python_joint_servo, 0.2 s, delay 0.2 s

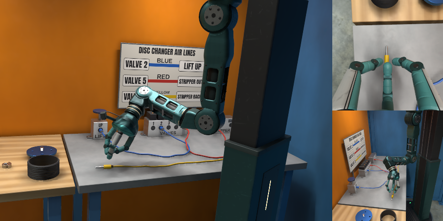R joints -16 -8 114 54 -98 79, 329 206 905, 21 33 -92, 55 -82 -17, 20, tips 0 -22 153, 19 11 153, 10 -6 134. Torso joints 773. Base. Camera -529 927 1356, 63 -74 -24, -74 -66 8
arm.servo_j([-0.286, -0.135, 1.992, 0.947, -1.705, 1.375])
arm.gripper.move(0.020)
arm.move_thumb(0.000, -0.022, 0.153)
arm.move_index(0.019, 0.011, 0.153)
arm.move_middle(0.010, -0.006, 0.134)
torso.move(0.773)
base.move(0.000, 0.000, 0.000)

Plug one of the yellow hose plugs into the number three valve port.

arm.servo_j([-0.304, -0.148, 1.899, 0.935, -1.621, 1.304])
arm.move_index(0.018, 0.011, 0.153)
arm.move_middle(0.009, -0.006, 0.134)
